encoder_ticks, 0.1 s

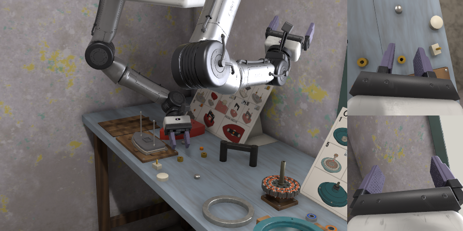R joints -51 16 4 134 9 46 14, 230 -275 515, 76 16 62, 30 -95 -12, 94. L joints -16 18 -36 82 60 -66 69, 110 60 69, -38 -65 -65, -86 50 0, 40. Torso joints 653. Base. Camera -880 -968 696, 64 69 -34, 74 -68 1
1469,2229,2098,3567,2149,2575,2213,94,1865,2247,1638,2983,2736,1298,2836,40,653,0,0,2048

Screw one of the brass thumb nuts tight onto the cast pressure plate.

1469,2230,2099,3567,2149,2576,2213,94,1874,2239,1637,2953,2745,1304,2813,40,653,0,0,2048
